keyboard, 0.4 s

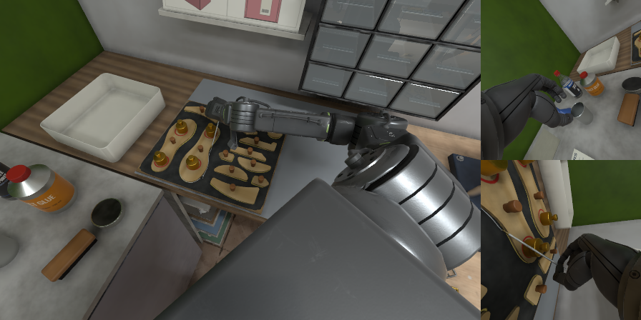R -68 512 515, 10 79 61, -93 -15 35, 0, tips 14 33 91, 16 44 92, 6 37 59, -8 34 53, -18 33 48. L -483 318 -23, -14 94 31, 40 34 -85, 30, tips 13 -18 105, 20 -61 106, 6 -61 106, -8 -34 55, -18 -33 50. Base. Head -40 56. Camera 600, 0 83 56, 100 0 0

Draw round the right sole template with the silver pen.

R> d22 r2 w42 i1 j1
